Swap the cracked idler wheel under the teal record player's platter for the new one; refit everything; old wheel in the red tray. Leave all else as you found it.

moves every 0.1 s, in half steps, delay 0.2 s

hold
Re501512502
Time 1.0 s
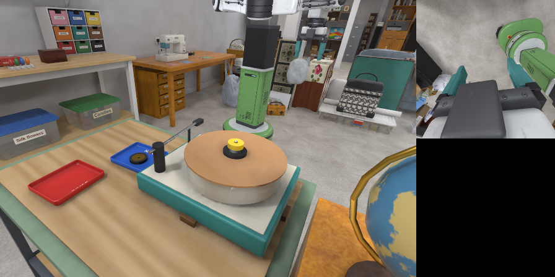C528 R619537521500600500425500567094e547487481

Re501526504
hold
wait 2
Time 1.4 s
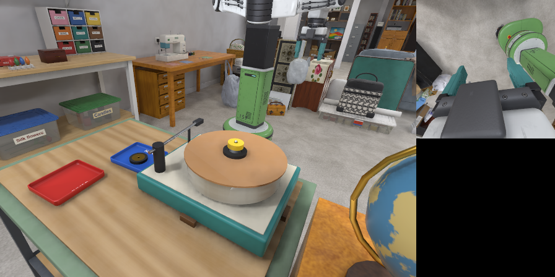C528 R619538521500600500425500567094e547491481

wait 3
B503502500
B508504500
B513506500
B518507500
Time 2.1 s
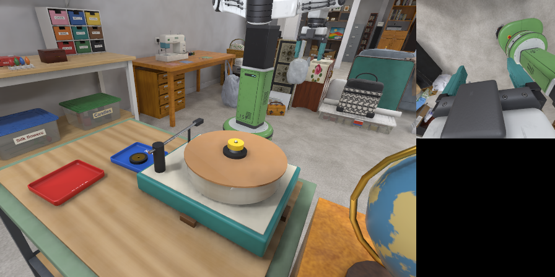C528 R618537519500600500425500567094e547491479

B522509500
B525511500
B529513500
B533515500
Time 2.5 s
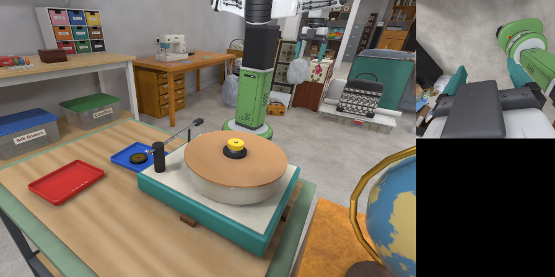C528 R615537509500600500425500567094e544491470

B536516500
B538517501
B540518501
B542519500
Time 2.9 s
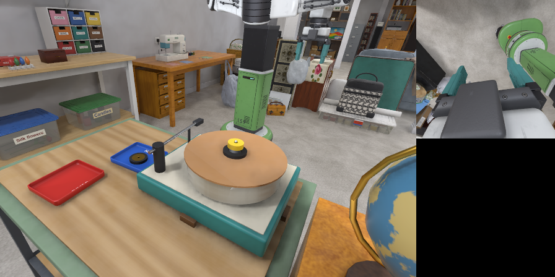C528 R611537495500600500425500567094e539491454

B544519500
B545519500
B544519500
B544519500
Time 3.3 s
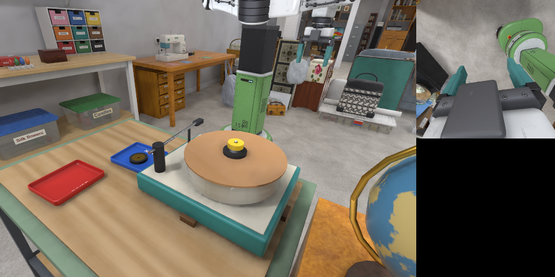C528 R605537476500600500425500566094e533491434

B543519500
B542519500
B540518500
B537517501
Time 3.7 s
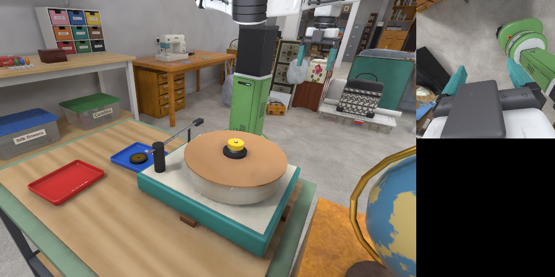C528 R598538456500600500425500566094e526491414

B534515501
B531514500
B528512500
B524510500
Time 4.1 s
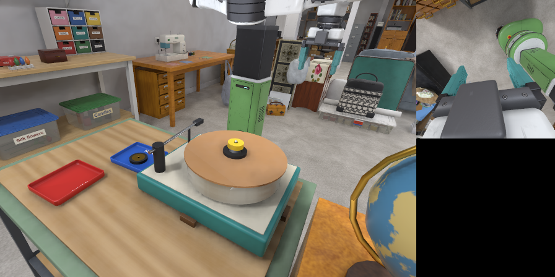C528 R593538439500600500425500566094e521491398

B520509500
B516507500
B511505500
B506503500
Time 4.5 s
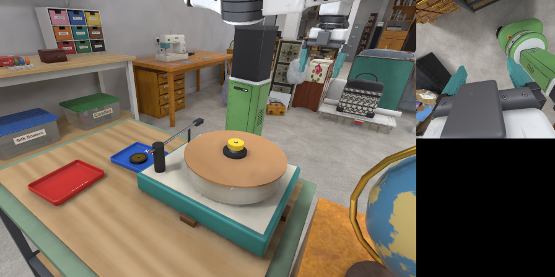C528 R590538428500600500425500566094e518491388

hold
hold
hold
R491500490500502500460e486488494
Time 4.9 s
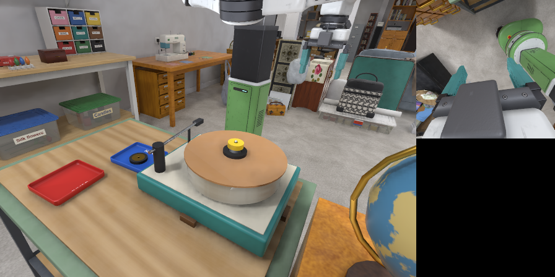C528 R589537426500600500425500566094e518491387

R476500478500504500500e469484489
R457502457500508500500e442486483
R440504439500512500500e418486480
R426504427500514500500
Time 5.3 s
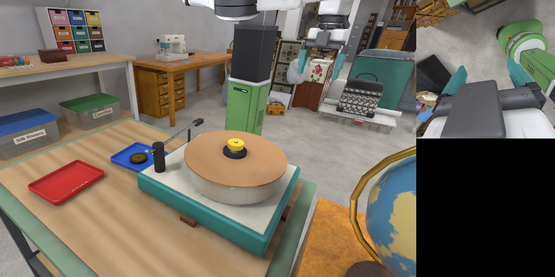C528 R584538422500600500427500569093e511488385

R419504423500514500500
R418504421500514500500
R418504421500514500500
R420506421498514501500
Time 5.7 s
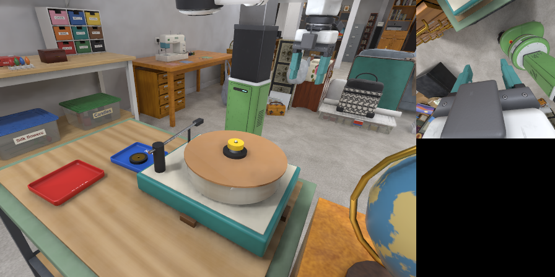C528 R568539406501600500435500576057e489487382

R420506421499516503500e408504513
R418504421501516502500e409508519
R419504423500514500500
R420504421500514500500
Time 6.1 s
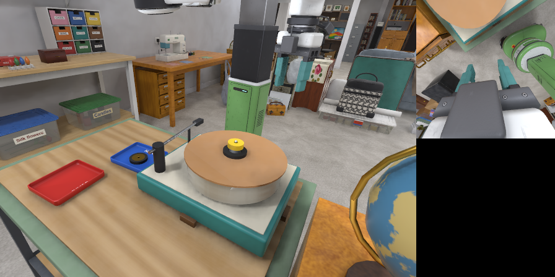C528 R548540388500600500444500583054e469488385

R420506421500516500500
R418508421500516500500
R421512425498514501500
R429524430498512501500
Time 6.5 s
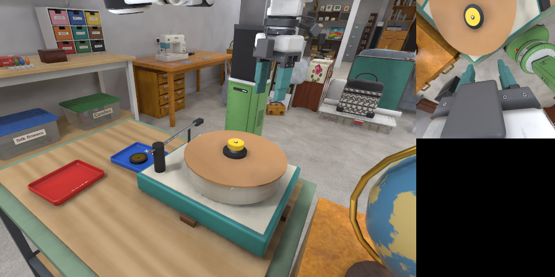C528 R533541373501600500453500588054e452488391

R441536441500512500500e470518518
R463540464e482528514
R485534486
R497520497
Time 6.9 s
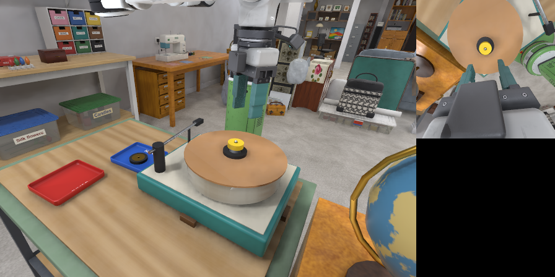C528 R521548362501600501460500592054e445491395

R500510500
hold
hold
hold
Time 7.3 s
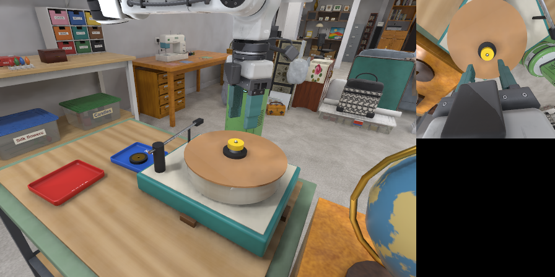C528 R520551361501600500460500592054e445493396

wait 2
R498508501
R497520503
R493536504
R491548505
R493552504
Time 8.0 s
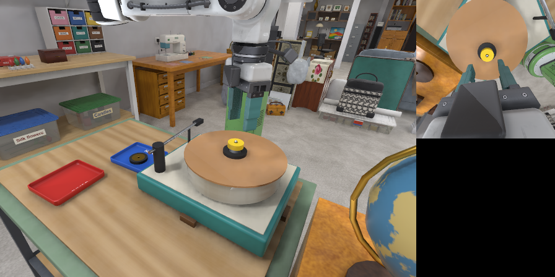C528 R519555362500600500460500591054e444495396

R496548501
R498538501
R498526501
R500512500
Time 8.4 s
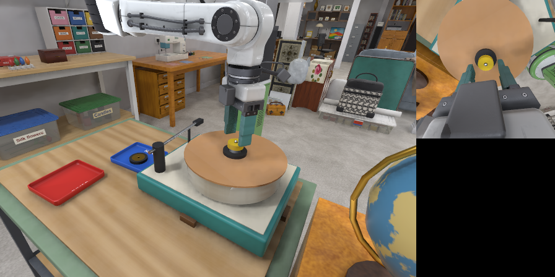C528 R519564362501600500460500591054e444500398

hold
hold
R501500502500500500460
R501500502500500500460
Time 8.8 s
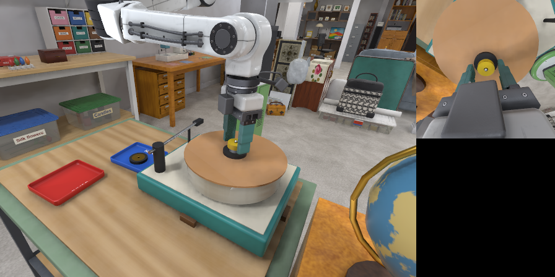C528 R518567362500600500460500591054e444501398

R500500500500500500460
R500498500
R500498500500500500460
R500498500500500500461
hold
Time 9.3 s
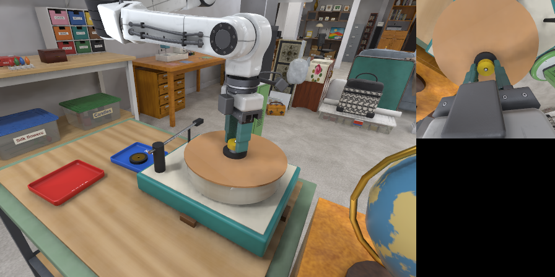C528 R518567362500600500460500591037e444501398

hold
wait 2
R501486502
R501472502
R503456501
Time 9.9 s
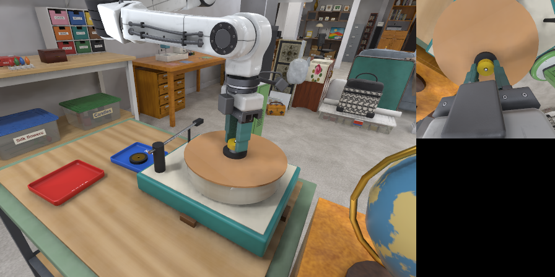C528 R518566362500600500460500591037e444500398

R511448503
R538450509
R568458514e553484468
R591472521e572494464
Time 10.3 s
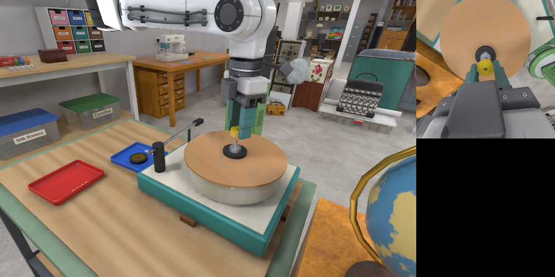C528 R522556363501600500460500592037e446495396

R600484524e583498465
R602506524e589506469
R597528521e587518476
R580558518e570532488
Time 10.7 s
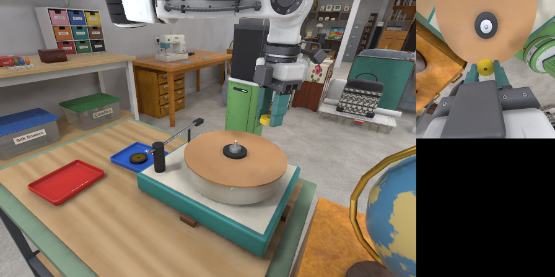C528 R542553367500600500460500591037e462495388

R557582513e556546499
R532596507
R514596504
R503588501498500501500
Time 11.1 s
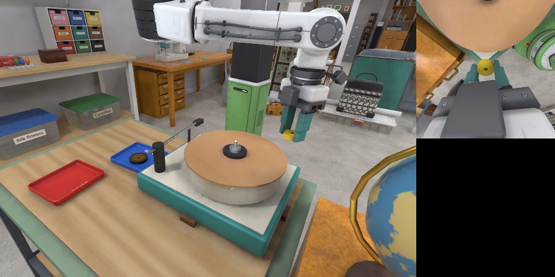C528 R555571369500600500460500592037e475503387

R502576499
R500554500
R498534501500500500517
R500514500
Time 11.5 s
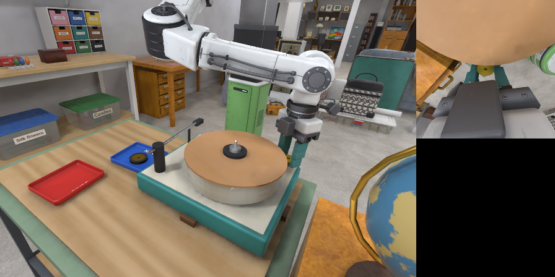C528 R555585370500600500460500591037e477511389

hold
R500500500
hold
hold
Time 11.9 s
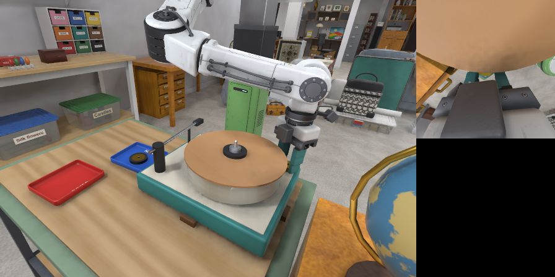C528 R555587370500600500460500591048e477511389

hold
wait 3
R500486500
R500468500
R496440499
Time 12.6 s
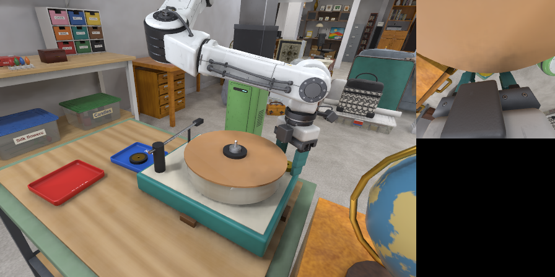C528 R555587370500600500460500591054e477511389

R489418499500500500492
R475406493e466458492
R457406491
R431422487
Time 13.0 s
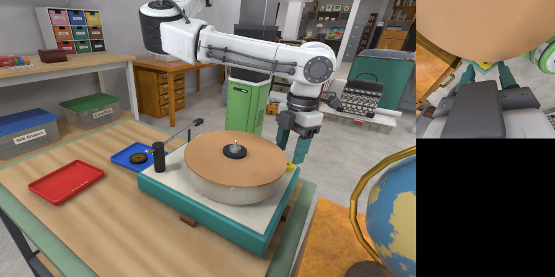C528 R553570369500600500460500591054e473503387

R410442481
R398468478
R396486477
R403506479
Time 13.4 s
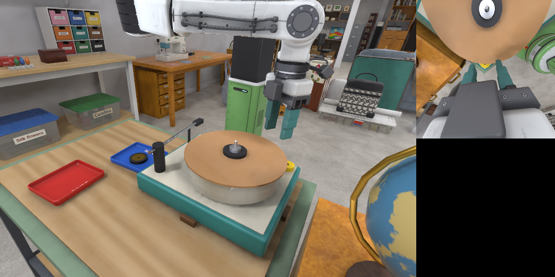C528 R535558366500600500460500591046e457496390

R419522482
R453540490
R482548495e490530514
R496546499e501530508
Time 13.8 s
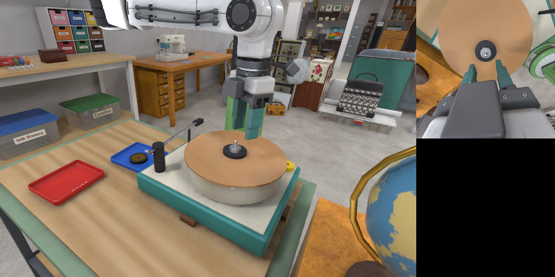C528 R519562362500600500460500591046e444497397

R500536500
R500518500
hold
R500500500
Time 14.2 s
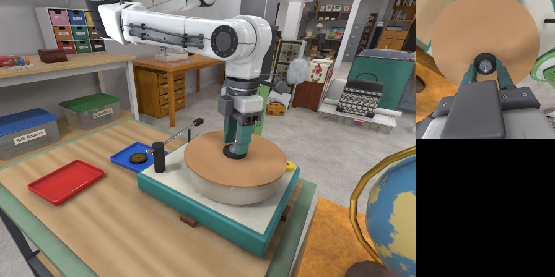C528 R518569362500600500460500591046e445502398

R500500500500500500460
R500500500500500500460
R501498502500500500460
hold
R500498500500500500461
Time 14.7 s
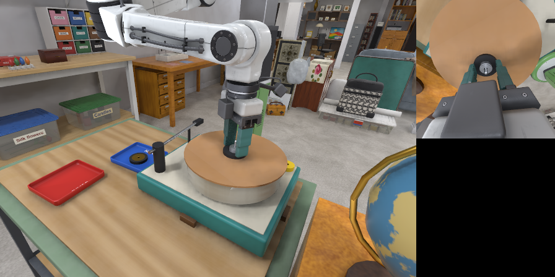C528 R518569362500600500460500591039e445502398

hold
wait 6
R500486500
R500472500
R500450500
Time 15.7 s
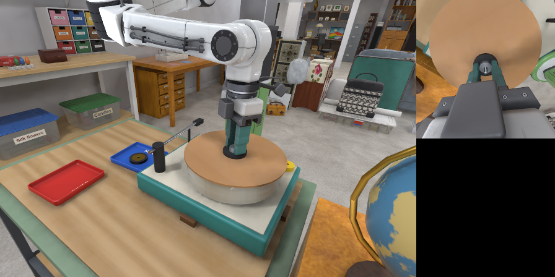C528 R518569362500600500460500591028e445502398

R500436500
R497422499
R492422494
R472426479
